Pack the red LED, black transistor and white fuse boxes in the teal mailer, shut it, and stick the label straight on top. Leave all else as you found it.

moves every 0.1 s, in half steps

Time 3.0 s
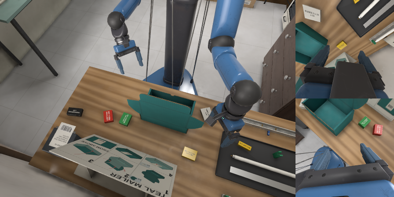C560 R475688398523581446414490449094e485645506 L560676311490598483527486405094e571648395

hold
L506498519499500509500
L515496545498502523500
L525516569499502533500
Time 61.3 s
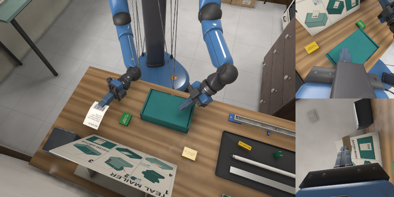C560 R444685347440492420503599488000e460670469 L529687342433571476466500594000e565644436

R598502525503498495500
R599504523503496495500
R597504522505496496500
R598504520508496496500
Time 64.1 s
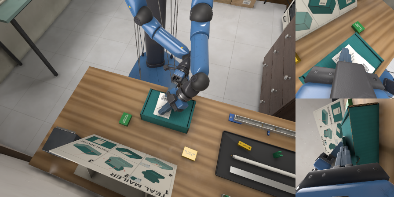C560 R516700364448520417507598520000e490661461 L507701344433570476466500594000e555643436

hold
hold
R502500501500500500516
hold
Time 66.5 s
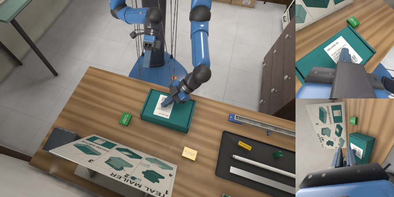C560 R493671387482550415506587550016e455672492 L511702354433570476466500594000e558654447

R481482509508490499500 L504488512
R492490504 L512488535
L520498555
L516510540
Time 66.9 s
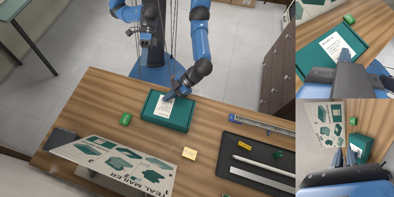C560 R490669388486553416504585553016e454672493 L514701362434571476465500594000e559659455

L505516513
L500512500
hold
hold
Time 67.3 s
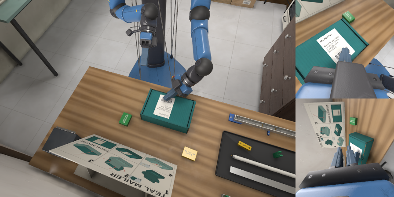C560 R490669388486553416504585553016e454672493 L514702363433570476466500594000e559660457

hold
hold
hold
R498500499
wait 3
R501500498500500500540 L508472499500498500540
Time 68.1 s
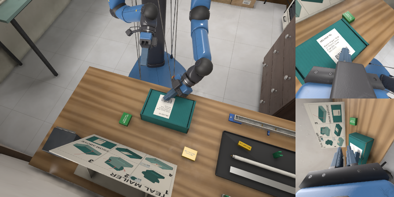C560 R490669388486553416504585553016e453672493 L514702363433570476466500594000e559660457

R501500498500500500540 L521440498499496502540
R500500500500500500540 L550436501495494507540
R499500502500500500540 L580448505496490509540
R500500503500500500540 L593452504495488511540
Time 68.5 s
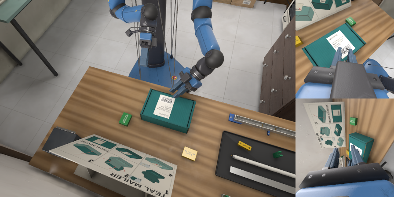C560 R490669388486553416504585553046e453672493 L525690363432567470460500592029e564662460

R502498501500500500540 L594454502494488513540
R500500500500500500537 L593456504496488512540
R500500500 L587458502495490511536
L568468501497492508500
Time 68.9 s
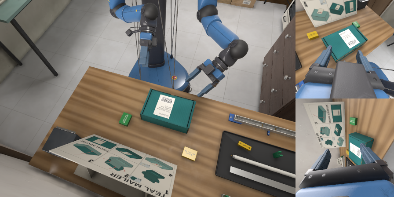C560 R490669388486553416504585553093e453672493 L543681364430560462453500588079e571663463

L546478501498494506500
L522488501
hold
hold
